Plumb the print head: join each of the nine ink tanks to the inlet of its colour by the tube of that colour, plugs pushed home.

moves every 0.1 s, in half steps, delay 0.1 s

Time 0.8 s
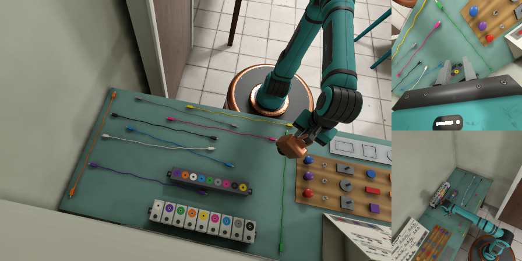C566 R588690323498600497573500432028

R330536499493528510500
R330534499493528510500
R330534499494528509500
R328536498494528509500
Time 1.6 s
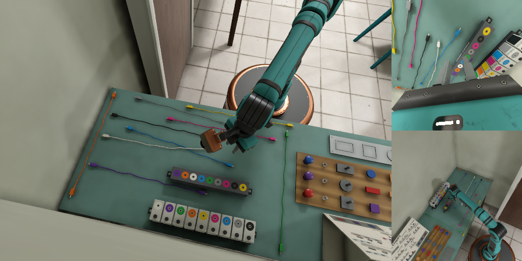C566 R532703322487599492547499412028

R330536497497528512500
R328536498497528512500
R328534498497528512500
R330534497497528512500
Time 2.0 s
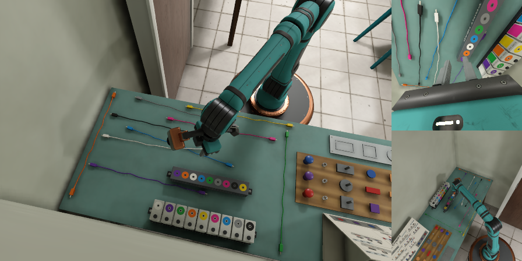C566 R503709322480598493533500405028

R330536497497528512500
R332536495498528511500
R330536497498528511500
R330536497499528513500
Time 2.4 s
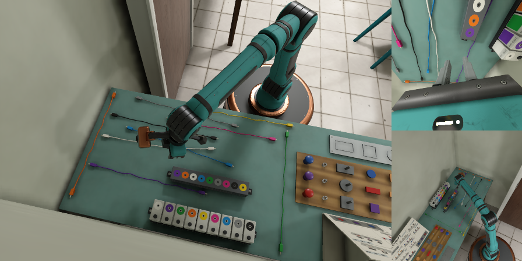C566 R475715322474596495517500401028

R330536497499528513500
R332536495499526513500
R332536495499528513500
R332536495499528513500
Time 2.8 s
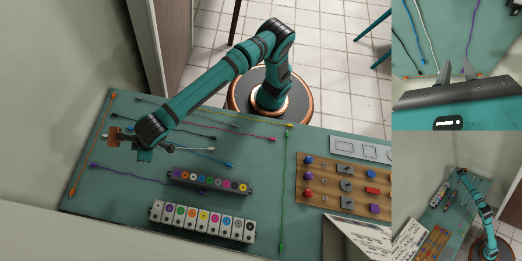C566 R447721321468595499501500400028

R332534495501528512500
R332534495501528512500
R339540495501526512500
R350548497503524510500
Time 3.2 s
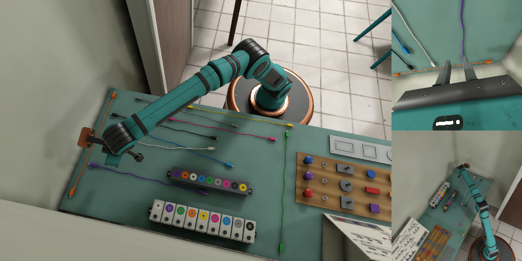C566 R419727321463593505485500401028

R382550496503520510500
R420544498
R459530498501508504500
hold
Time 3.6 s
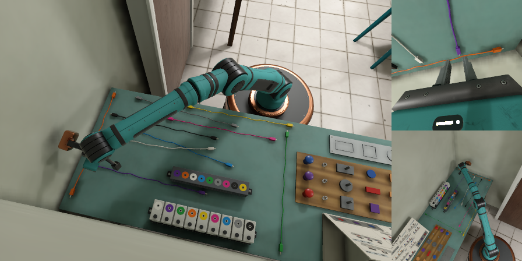C566 R399736321460591510475500403028

hold
hold
hold
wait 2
R504496499
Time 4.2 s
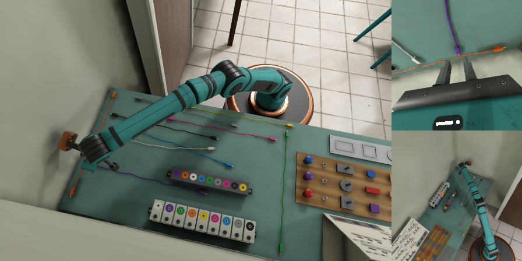C566 R398737321460591511474500403028

R504494499
hold
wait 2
R503498500501500502500
R501500502501500509500
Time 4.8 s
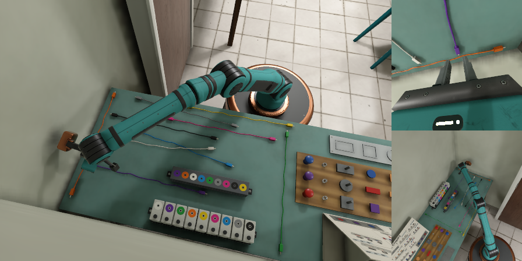C566 R398737320459591511474500403028

R497508502504500516500
R490520503510498537500
R484536502514498557500
R483546500515496566500
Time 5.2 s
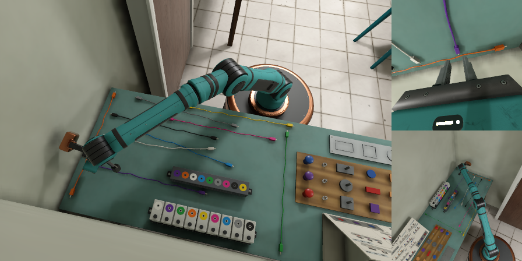C566 R397739321452587513474500403028

R486552501514496561500
R492546499510496542500
R496536498505498524500
R500518500
